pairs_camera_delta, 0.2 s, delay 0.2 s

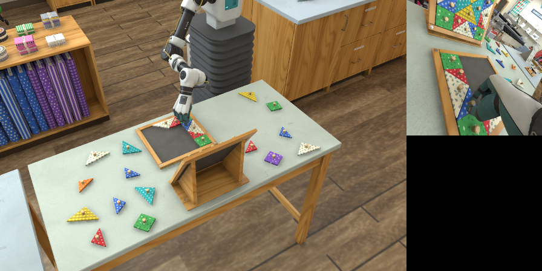R -83 -66 1771, 2 74 67, -31 65 -70, 3, tips 15 32 125, 16 56 126, 7 44 66, -10 41 59, -22 41 53. Base. Camera 1182, -2 -74 -68

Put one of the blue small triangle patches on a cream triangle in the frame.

position x=+0 y=-1 z=-1 rotation rx=+0.2 ry=+0.0 rz=+0.0 grip=+2 thumb thumb_x=+0 thumb_y=-2 thumb_z=+0 index index_x=+0 index_y=+3 index_z=+0 middle middle_x=+0 middle_y=+0 middle_z=+0 ring ring_x=+0 ring_y=+0 ring_z=+0 little little_x=+1 little_y=-1 little_z=+0 | base forward=+0 left=+0 turn_left=+0.0
